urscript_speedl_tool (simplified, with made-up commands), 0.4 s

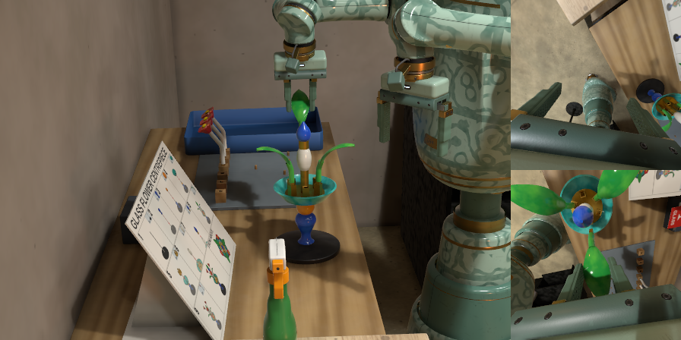R 78 525 1703, 0 99 17, -100 0 0, 40. L 257 486 1330, 1 100 0, -71 0 70, 110. Base. Camera 847, -2 37 93, 100 4 0

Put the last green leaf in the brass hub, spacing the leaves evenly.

right: speedl(in_tool([0.031, -0.002, 0.075, 0.00, 0.00, -0.02]), a=5)
right: rq_move(180)
left: speedl(in_tool([0.000, 0.000, 0.000, 0.00, 0.00, 0.00]), a=5)
left: rq_move(0)
set_base([0.000, 0.000, 0.000])
